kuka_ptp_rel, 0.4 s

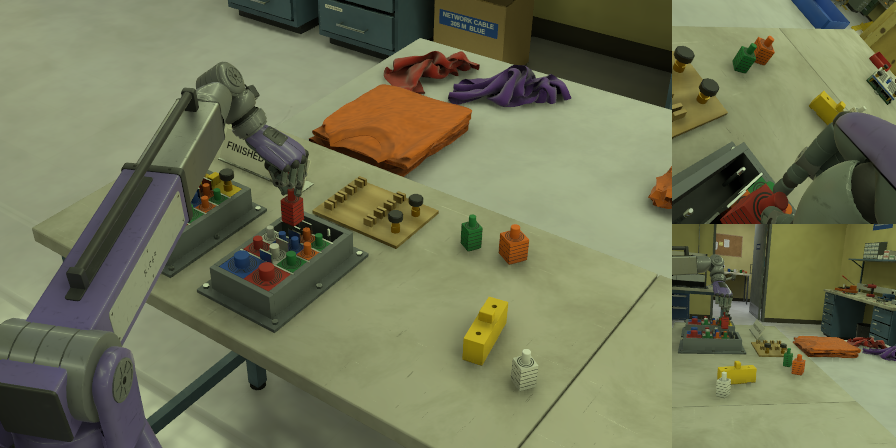R joints -47 96 170 -38 -99 92, 577 394 157, 0 -1 -100, 64 -77 1, 0, tips 15 38 121, 16 62 122, 7 33 70, -7 29 65, -17 31 57. Torso joints 652. Base. Camera -58 -935 1115, 39 72 -58, 87 -50 -3

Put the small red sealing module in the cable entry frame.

PTP_REL {A1 0.08, A2 -0.70, A3 -0.7, A4 0.06, A5 0.60, A6 0.37}
GRIP(0.4)
